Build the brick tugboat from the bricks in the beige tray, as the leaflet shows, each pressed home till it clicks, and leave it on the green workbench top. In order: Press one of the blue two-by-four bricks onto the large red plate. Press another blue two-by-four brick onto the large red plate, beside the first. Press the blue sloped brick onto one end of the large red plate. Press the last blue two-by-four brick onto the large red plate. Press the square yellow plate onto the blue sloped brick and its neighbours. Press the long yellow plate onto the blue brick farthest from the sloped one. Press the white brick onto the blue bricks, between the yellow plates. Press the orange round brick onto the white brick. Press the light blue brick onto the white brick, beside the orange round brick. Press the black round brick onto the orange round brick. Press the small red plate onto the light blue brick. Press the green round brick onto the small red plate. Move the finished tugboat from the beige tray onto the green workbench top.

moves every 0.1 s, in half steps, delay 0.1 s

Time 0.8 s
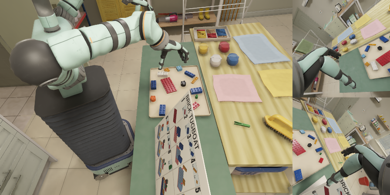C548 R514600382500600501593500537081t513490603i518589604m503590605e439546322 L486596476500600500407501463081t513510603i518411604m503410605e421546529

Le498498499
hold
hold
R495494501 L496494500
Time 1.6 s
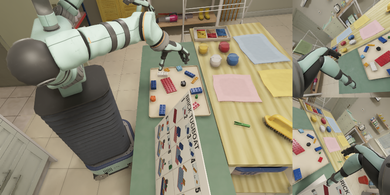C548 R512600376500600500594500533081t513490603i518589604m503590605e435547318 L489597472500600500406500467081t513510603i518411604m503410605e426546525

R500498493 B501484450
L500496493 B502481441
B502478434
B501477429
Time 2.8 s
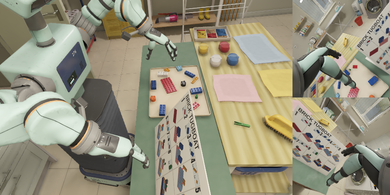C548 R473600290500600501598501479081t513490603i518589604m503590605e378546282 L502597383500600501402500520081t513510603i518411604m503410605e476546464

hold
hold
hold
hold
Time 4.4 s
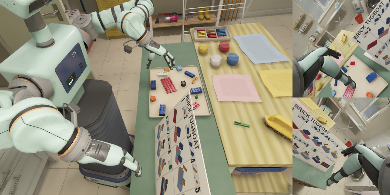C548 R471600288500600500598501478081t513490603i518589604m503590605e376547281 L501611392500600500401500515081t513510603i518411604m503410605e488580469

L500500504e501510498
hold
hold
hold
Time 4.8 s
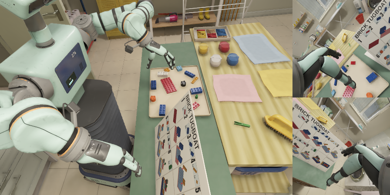C548 R471600288499600500598501478081t513490603i518589604m503590605e376547281 L502611392500600500401500514081t513510603i518411604m503410605e488581469

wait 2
L495496504
L494496506
L497496505
hold
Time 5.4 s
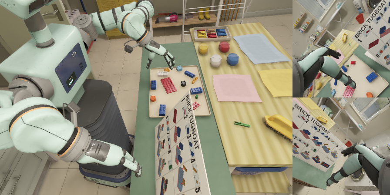C548 R471600288499600500598501478081t513490603i518589604m503590605e376547281 L501611393500600500401500515081t513510603i518411604m503410605e488581469

hold
L499518502t500498501i500502501m500502500
L499540502t500493501i500507501m500508500
L498560503t500489501i500511501m500512500
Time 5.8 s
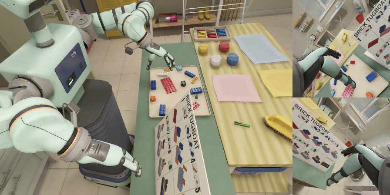C548 R471600288499600500598501478081t513490603i518589604m503590605e376547281 L501616393500600500401500514081t513508604i518414605m503413605e489584469

L498574503t500487500i500512500m500512500e501564503
L499588502t500488500i500511500m500512500e497578501
L499594502t500497500i500502500m500502500e493582503
L496598502t500484499i500511499m500507499e489582503
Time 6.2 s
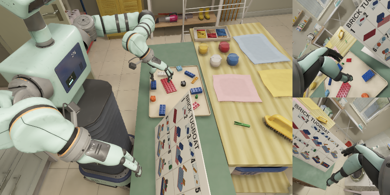C548 R471600288500600500598501478081t513490603i518589604m503590605e376546281 L502635393499600500401499514055t513494605i518427606m504427605e488600470

L496598502t500497500i500504500m500504500e484580504
L498598503t500488499i500506500m500505500
L498596503t500504500i500498500m500501500
L496592502t500504500
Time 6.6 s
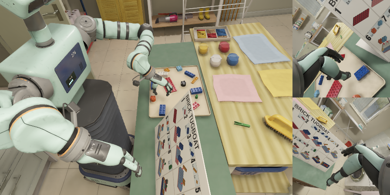C548 R471600288500600500598501478081t513490603i518589604m503590605e376546281 L501658393499600500401499514041t513485604i518433605m504431605e484616471

L497584501
L499568502
L499552502
L499528502
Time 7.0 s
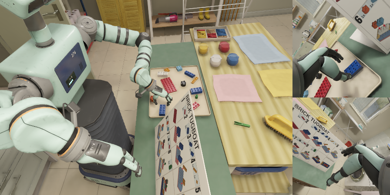C548 R471600288499600500598501478081t513490603i518589604m503590605e376546281 L501674393500600500401500515047t513491604i518431605m504431605e480626471

L498510503
L499500502
L499498502
hold
hold
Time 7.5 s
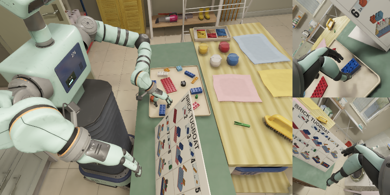C548 R471600288499600500598501478081t513490603i518589604m503590605e376546281 L501676393500600500401500515047t513491604i518431605m504431605e479627471

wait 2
L497516501t500497500i500503500m500502500
L497532501501498498500t500495500m500501500
L497528501t501488499i500507500m500503500
L497516501t500498500i500501500m500501500
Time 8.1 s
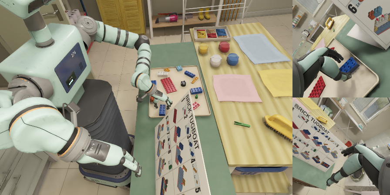C548 R471600288499600500598501478081t513490603i518589604m503590605e376546281 L501681392500600500401500514042t513487604i518433605m504432605e478629470

L499506502t500502500m500501500
hold
hold
hold
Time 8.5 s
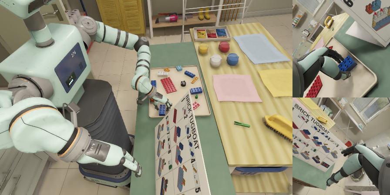C548 R471600288499600500598501478081t513490603i518589604m503590605e376546281 L501682392500600500401500514041t513487604i518434605m504433605e478630470

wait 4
Lt500495500i500505500m500504500
hold
Li500505500m500505500
Lt500496500i500505500m500504500
Li500505500m500504500
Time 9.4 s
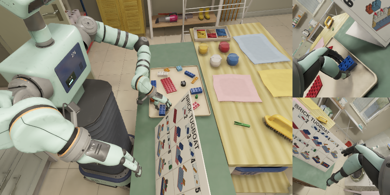C548 R471600288499600500598501478081t513490603i518589604m503590605e376546281 L501682392500600500401500514032t513483604i518439605m504438605e478630470

Lt500497500i500502500m500504500
Lt500501500i500499500m500504500
Lt500497500i500503500m499500500
Lt500490498i500507498m500501499
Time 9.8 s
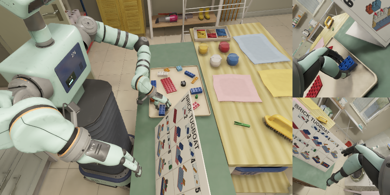C548 R471600288499600500598501478081t513490603i518589604m503590605e376546281 L501682392500600500401500514030t513483605i518440605m503441605e478630470

Lt501483496i500511497m500503498
L499490502m500505498e507490500
L500476504t502483496i499511498
L501472517499496502500t502484496m500505499
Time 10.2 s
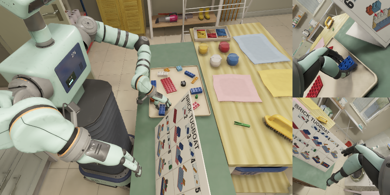C548 R471600288499600500598501478081t513490603i518589604m503590605e376546281 L501680393500600500401500514027t513481604i518442605m503441605e479628471

L506480541499490502500i499511497
L510488562500486500500
L511492576500482500500
L513494584500480500500
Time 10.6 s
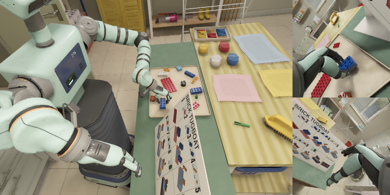C548 R471600288499600500598501478081t513490603i518589604m503590605e376546281 L503677405500600500400500504027t513481604i517442605m503441605e477626481

L514496590500480500500e481476563
L516496591500478500500e479472562
L515496588500478500500e477474558
L513496584500480500500
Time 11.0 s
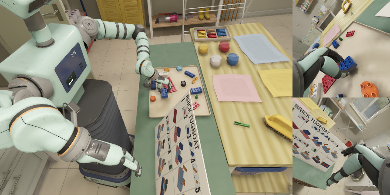C548 R471600288499600500598501478081t513490603i518589604m503590605e376546281 L507677424500600499401500487027t513481604i517442605m503441605e472620495

L512496574500482500500
L511496564503486499500
L507496551503488499500
L504498533500492500500
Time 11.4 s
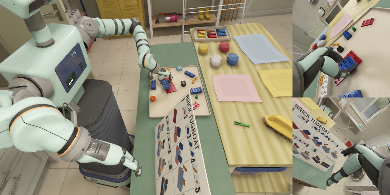C548 R471600288499600500598501478081t513490603i518589604m503590605e376547281 L509677439500600500403500476027t513481604i517442605m503441605e467616504

L502500513
L501502503
hold
L497500501
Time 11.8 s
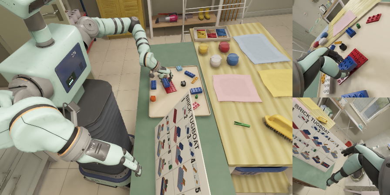C548 R471600288499600500598501478081t513490603i518589604m503590605e376546281 L510677440500600499403500475027t513481604i517442605m503441605e466615505

hold
hold
hold
L497504501
L497510501
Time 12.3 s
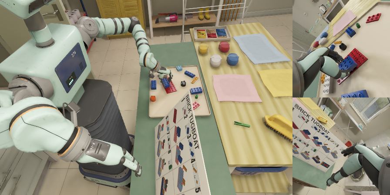C548 R471600288499600500598501478081t513490603i518589604m503590605e376546281 L510678440500600500403500475027t513481604i517442605m503441605e466616505

L498510503498498499500
L498506503
L499502502
hold
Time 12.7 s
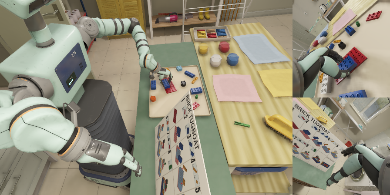C548 R471600288499600500598501478081t513490603i518589604m503590605e376546281 L510680441500600499403500474027t513481604i517442605m503441605e465617505

L499500502
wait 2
L499502502t502475492i500516495m501508498
L500504500t503466486i499522492m501511496
L500508500t503465485i499523491
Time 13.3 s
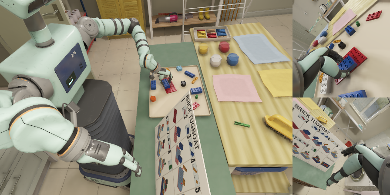C548 R471600288500600500598501478081t513490603i518589604m503590605e376546281 L510680441500600499403500474026t513480604i517442605m504442605e465617505

L499512502m500511496
L499516502
L499518502t504466485
L498518503
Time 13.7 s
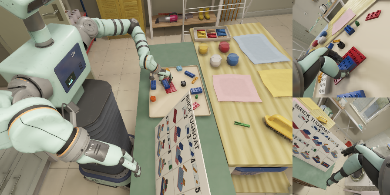C548 R471600288500600500598501478081t513490603i518589604m503590605e376546281 L510681440501600499403501474025t512480604i516443605m503442604e465618504

L498522503
hold
hold
hold
L499506502t503473491i501517495m500508498
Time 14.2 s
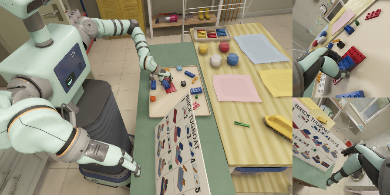C548 R471600288500600500598500478081t513490603i518589604m503590605e376546281 L510682440501600499403501474025t512480604i516443604m503442604e465619504

L499498502t501490498i500506499m500503499
L499496502t500501500i499500500m500499500
L497494501t500501500i499499500m500499500
L497486501t500501500i500498500m500498500e504488500
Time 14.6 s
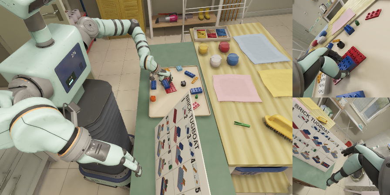C548 R472600288499600500598501478081t513490603i518589604m503590605e376547281 L510682440500600499403500474029t512483604i516442605m503441604e465618504

L497478501500502500500t500501500i500498500m500498500
L497472501500510500500t500506499i500494500m500494500
L495470501500520500500t501506499i501492500m500494500
L489474503500534500500t501503500i501495500
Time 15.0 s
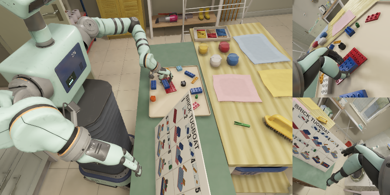C548 R471600288500600500598501478081t513490603i518589604m503590605e376546281 L510677440500600499402500479037t512486604i516437605m503437605e465614506

L483482501500548500500i501499500
L479490504500554500500m500500501
L476494505500556500500t500499500
L476494505500558500500
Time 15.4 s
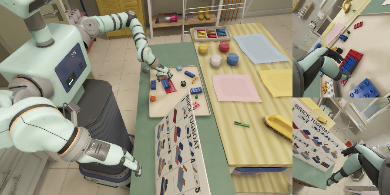C548 R471600288499600500598501478081t513490603i518589604m503590605e376546281 L506674441500600499401500516041t512488604i517434605m503434605e460606513

L476496505500558500500
L476496505500556500500
L476496505500556500500
L476494505499558502500
